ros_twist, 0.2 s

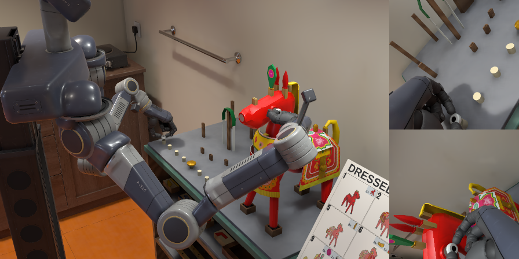R 541 -214 360, -27 96 -2, 91 25 -34, 5, tips 18 32 107, 18 60 109, 6 45 65, -10 42 58, -21 41 52. L 328 367 37, 3 0 -100, -99 13 -3, 5, tips 18 -32 106, 18 -60 108, 6 -44 71, -10 -40 63, -21 -39 57. Base. Camera 134 -1200 832, 18 88 -44, 98 -21 -4

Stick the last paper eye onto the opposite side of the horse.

right_twist: {linear: {x: 0.000, y: 0.000, z: 0.000}, angular: {x: 0.00, y: 0.00, z: 0.00}}
right_gripper: {position: 0.000}
right_thumb: {thumb_x: 0.000, thumb_y: 0.000, thumb_z: 0.000}
right_index: {index_x: 0.000, index_y: 0.000, index_z: 0.000}
right_middle: {middle_x: 0.000, middle_y: 0.000, middle_z: 0.000}
right_ring: {ring_x: 0.000, ring_y: 0.000, ring_z: 0.000}
right_little: {little_x: 0.000, little_y: 0.000, little_z: 0.000}
left_twist: {linear: {x: 0.039, y: -0.098, z: 0.104}, angular: {x: -0.33, y: 0.05, z: 0.17}}
left_gripper: {position: 0.000}
left_thumb: {thumb_x: 0.000, thumb_y: -0.005, thumb_z: -0.001}
left_index: {index_x: 0.000, index_y: 0.000, index_z: 0.000}
left_middle: {middle_x: 0.000, middle_y: 0.000, middle_z: -0.006}
left_ring: {ring_x: 0.000, ring_y: 0.000, ring_z: -0.007}
left_little: {little_x: -0.002, little_y: 0.000, little_z: -0.006}
cmd_vel: {linear: {x: 0.000, y: 0.000}, angular: {z: 0.00}}
